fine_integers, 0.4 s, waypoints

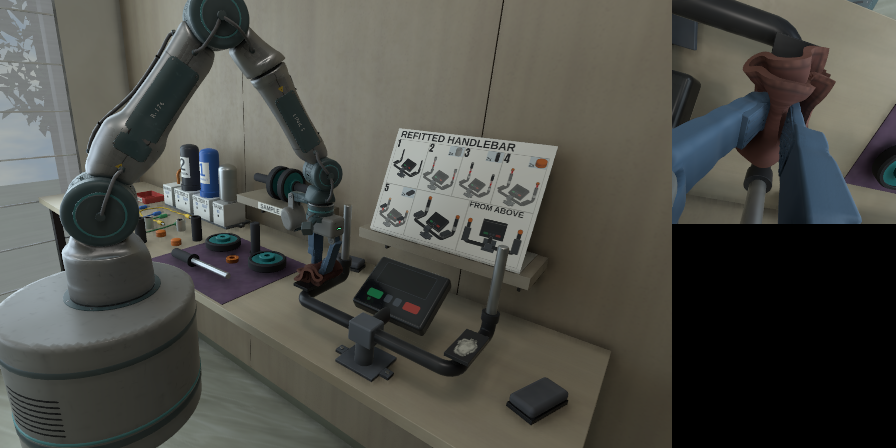R 345 -330 138, 0 1 -100, 39 92 1, 14. Base. Camera -540 -624 579, 91 26 -32, 29 -96 4
34504,-32962,13791,-6216,-30745,-138,1364,0,0,0

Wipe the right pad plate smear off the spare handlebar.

29584,-30972,13510,-6251,-30702,-82,0,3,-1,1
